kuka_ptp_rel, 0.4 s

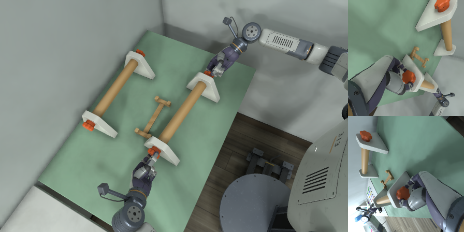R joints 3 50 -3 93 105 -66 70, 502 -285 887, 6 100 0, 55 -3 -84, 21, tips 14 21 124, 15 70 125, 7 43 68, -10 40 61, -21 40 55. L joints 18 31 -18 97 83 -68 86, 532 101 888, -7 -100 0, -51 4 86, 21, tips 16 -22 124, 16 -71 125, 6 -44 68, -10 -40 61, -21 -40 55. Torso joints 682. Base. Camera 330 239 1653, 25 -35 -90, -88 -48 -5

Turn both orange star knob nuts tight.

R: PTP_REL {A1 19.67, A2 0.68, A3 -16.07, A4 -13.06, A5 3.88, A6 -23.98, A7 31.52}
R: GRIP(6.2)
R: SET_middle({middle_x 0.0, middle_y 0.1, middle_z -3.4})
R: SET_ring({ring_x 0.1, ring_y 0.4, ring_z -2.2})
R: SET_little({little_x -0.5, little_y 0.7, little_z -2.2})
L: PTP_REL {A1 -9.86, A2 -8.67, A3 8.78, A4 -2.02, A5 11.71, A6 14.58, A7 -52.35}
L: GRIP(6.1)
L: SET_middle({middle_x 0.9, middle_y -0.6, middle_z -4.3})
L: SET_ring({ring_x 0.1, ring_y -1.0, ring_z -2.5})
L: SET_little({little_x -0.5, little_y 0.2, little_z -2.2})
